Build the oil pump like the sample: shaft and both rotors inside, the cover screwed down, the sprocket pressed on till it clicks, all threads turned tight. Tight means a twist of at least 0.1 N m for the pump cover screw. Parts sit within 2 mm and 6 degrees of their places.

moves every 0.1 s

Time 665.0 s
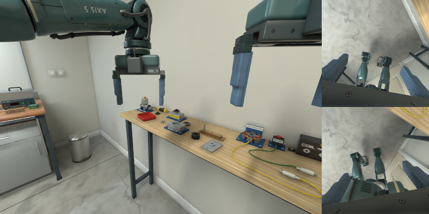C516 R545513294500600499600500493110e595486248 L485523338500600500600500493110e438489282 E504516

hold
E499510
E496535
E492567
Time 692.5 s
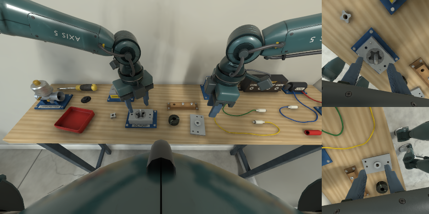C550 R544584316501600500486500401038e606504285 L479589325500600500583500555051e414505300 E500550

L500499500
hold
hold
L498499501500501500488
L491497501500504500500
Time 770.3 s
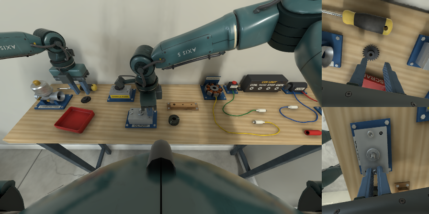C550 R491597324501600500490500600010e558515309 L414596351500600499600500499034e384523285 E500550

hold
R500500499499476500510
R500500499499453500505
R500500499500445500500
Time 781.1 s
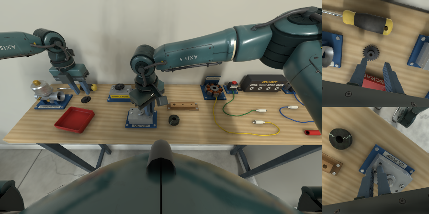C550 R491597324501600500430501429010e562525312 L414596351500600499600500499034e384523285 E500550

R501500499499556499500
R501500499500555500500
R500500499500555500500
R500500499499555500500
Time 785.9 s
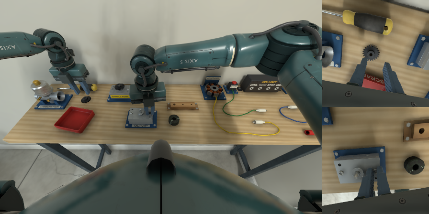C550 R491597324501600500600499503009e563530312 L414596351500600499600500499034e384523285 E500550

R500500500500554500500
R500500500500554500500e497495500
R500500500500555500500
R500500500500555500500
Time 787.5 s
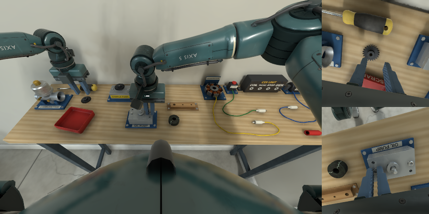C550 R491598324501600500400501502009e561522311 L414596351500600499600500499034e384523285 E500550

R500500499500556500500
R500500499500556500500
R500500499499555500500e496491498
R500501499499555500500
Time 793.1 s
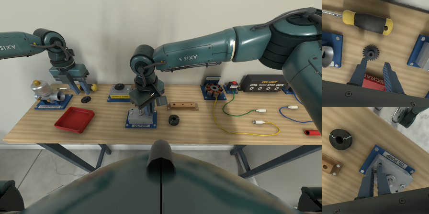C550 R491598324502600500429501429009e561525312 L414596351500600499600500499034e384523285 E500550

R500500499500555500500
R500500499500555500500e496492499
R500500499500553500500
R500500499500544500500
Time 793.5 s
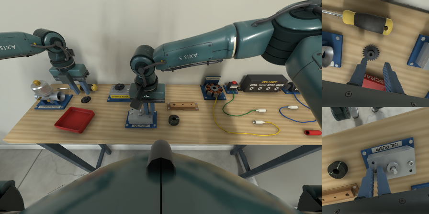C550 R491598324501600500401501513009e561522311 L414596351500600499600500499034e384523285 E500550

R500500499499533500500
R500500499499528500500
R500500500500528500500
R500500500500527499500
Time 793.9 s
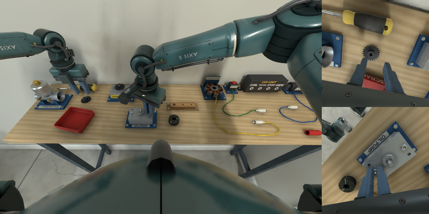C550 R491598324501600500414501552009e560521311 L414596351500600499600500499034e384523285 E500550

R500500500500526499500
R500500500500492500500
R500500500500481501500
hold
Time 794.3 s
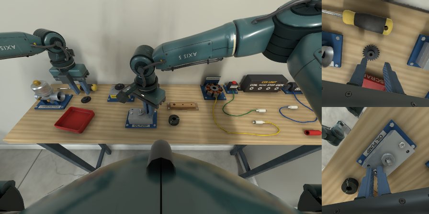C550 R491598324501600500419501559009e560521311 L414596351500600499600500499034e384523285 E500550

hold
hold
R500500500500500500510
R500500500500500500508
hold
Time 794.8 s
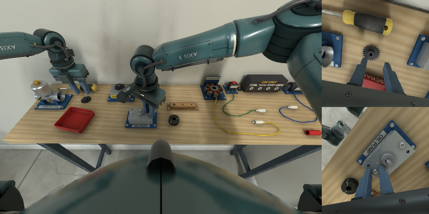C550 R491598324501600500419501559017e560521311 L414596351500600499600500499034e384523285 E500550

hold
R500497500
R500489500
R500483500
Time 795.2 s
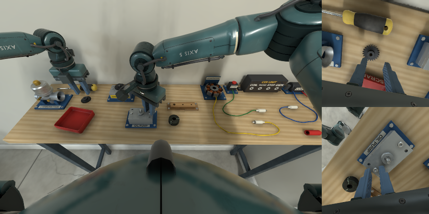C550 R491595324501600500419501559017e561520311 L414596351500600499600500499034e384523285 E500550

R500482500
R501485500
R501493500
hold
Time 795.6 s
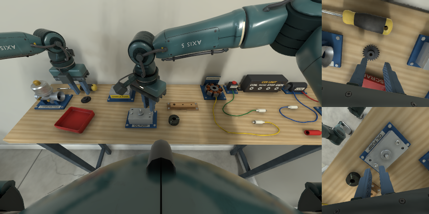C550 R491590324501600500419501559017e561517310 L414596351500600499600500499034e384523285 E500550

hold
R511499500 L495511502
R524497500 L491522503
R536496501 L493525503501500500500
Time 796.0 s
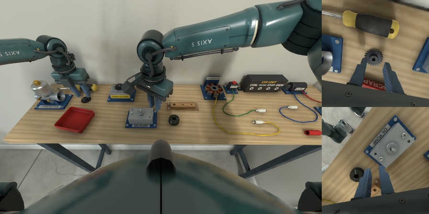C550 R496589324501600500419501559017e566517309 L412600351500600499600500499034e384526285 E500550

R544496501 L497521502
R547496501 L499512500
R548496501 L499504500500500500466
R548495501e543496481 L499501500
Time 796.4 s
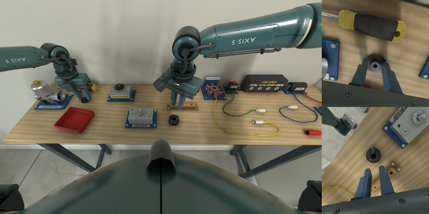C550 R516587324501600500419501559017e585516304 L411606352500600500600500499029e384528286 E500550

R547495500e539496479
R547495500501500499500
R544496501
R537497501
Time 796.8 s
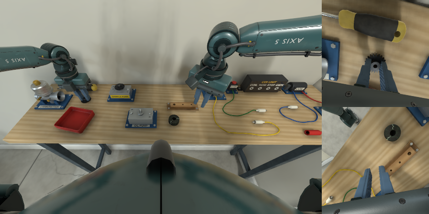C550 R536585324501600501419500559017e602515294 L411606352500600500600500499019e384528286 E500550

R527498500
R513498500 L500500500
R504499500
hold
hold
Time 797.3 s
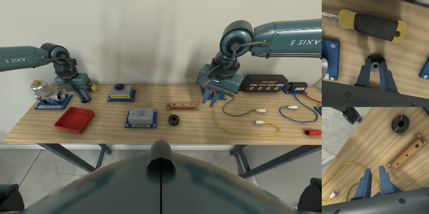C550 R543584324501600500419501559017e608516290 L411606352500600500600500499019e384528286 E500550

hold
hold
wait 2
L501487500
L506473498
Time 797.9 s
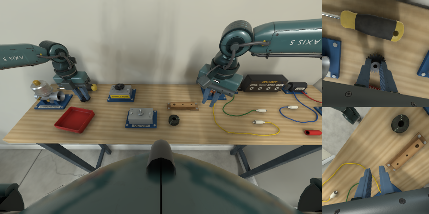C550 R543584324501600500419501559017e608516290 L411603352500600500600500499019e384527286 E500550

L521469492
L536473486e503483499
L544481482
L549487480
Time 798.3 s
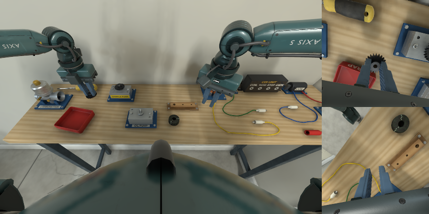C550 R543584324501600500419501559017e608516290 L427593345500600500600500499019e385521285 E500550

L549492480
L549493481499500500500
L549493480e519489515
L549492480e522486515
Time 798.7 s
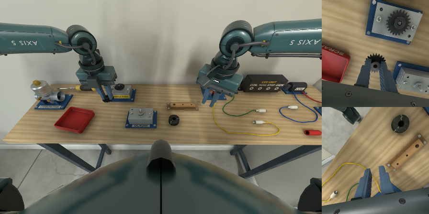C550 R543585324501600500419501559017e608516290 L449589337499600500600501499019e391517291 E500550

L549493480
L550493480
L549494481
L547497482
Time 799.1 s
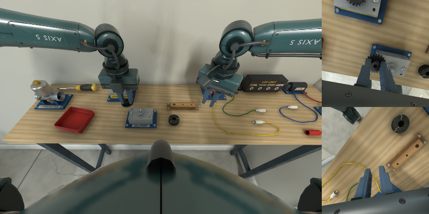C550 R543584324501600500419501559017e608516290 L471587328499600500600501499019e403513298 E500550

L537503485e528496514
L524507490e519498509
L512506495
hold
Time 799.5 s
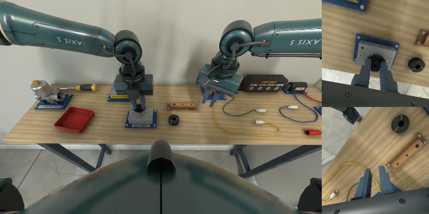C550 R543584324501600500419501559017e608516290 L480589325500600500600500499019e412512302 E500550

L500501500
L500500500
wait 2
L500500500500499500500
L500501500
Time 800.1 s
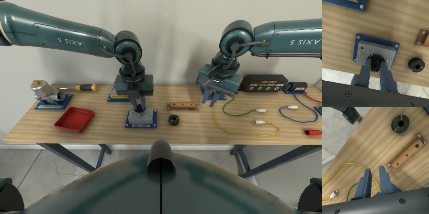C550 R543584324501600500419501559017e608516290 L480589325500600500600500499019e412512302 E500550

L500503500499499500500
L500505500
L499505500
L500505500
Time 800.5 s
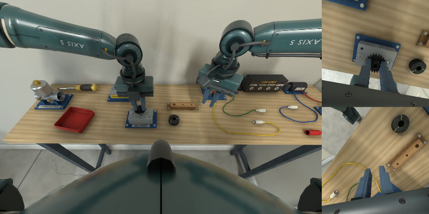C550 R543584324501600500419501559017e608516290 L480591325500600499600500500019e412513303 E500550

L500505499
L500505499
L500503500
hold
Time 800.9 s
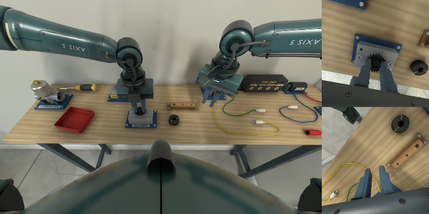C550 R543584324501600500419501559017e608516290 L480593325500600499600500500019e412514303 E500550

hold
L500503500
L500506500
L500508500
L499511500500500500500
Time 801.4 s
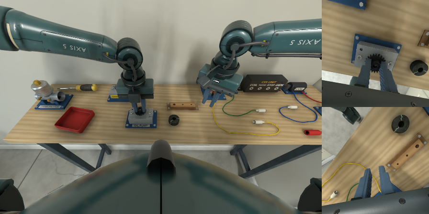C550 R543584324501600500419501559017e608516290 L480593325500600499600500500019e412514304 E500550

L499514500
L499516499
L499518499
L499520500
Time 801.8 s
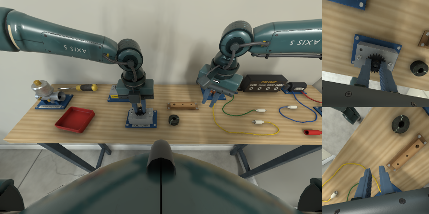C550 R543584324501600501419501559017e608516291 L480593325500600500600500500019e412515304 E500550

L499520500
hold
hold
L499515500
L499510500
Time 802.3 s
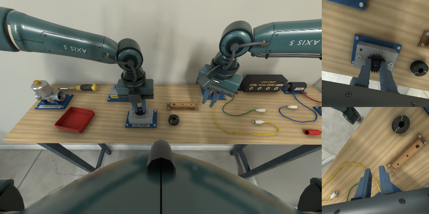C550 R543584324501600501419501559017e608516291 L480593325500600500600500500019e412515304 E500550

L500506500
L500502500499500500510
L500501500500500500509
hold
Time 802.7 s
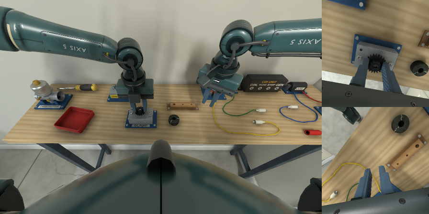C550 R543584324501600500419501559017e608516290 L480593325500600500600500500028e412514303 E500550

hold
L500499500
L500488500
L500475499500500500540e498485494
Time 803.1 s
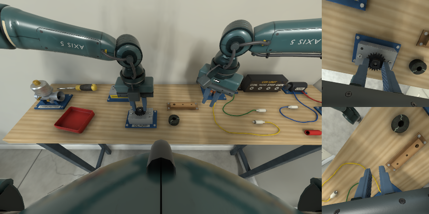C550 R543584324501600500419501559017e608516290 L480589324500600500600500500028e412514303 E500550

L500464492500500500540e496479490
L500460485500500500539e494479488
L500466483e494483489
L499477485
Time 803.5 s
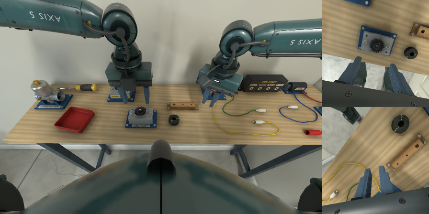C550 R543584324501600500419501559017e608516290 L480574319500600500600500500062e410505298 E500550

L500489491
hold
hold
hold
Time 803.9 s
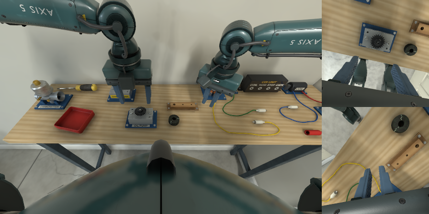C550 R543584324501600500419501559017e608516290 L480572317500600500600500500070e409504297 E500550

hold
hold
hold
hold
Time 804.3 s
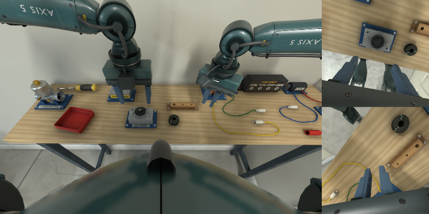C550 R543584324501600500419501559017e608516290 L480572317500600500600500500070e409504297 E500550

hold
hold
hold
hold
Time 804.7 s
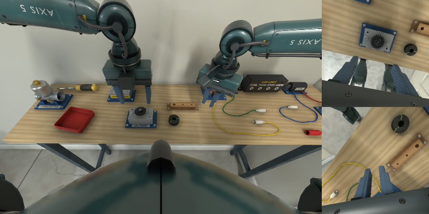C550 R543584324501600500419501559017e608516290 L480572317500600500600500500070e409504297 E500550

done
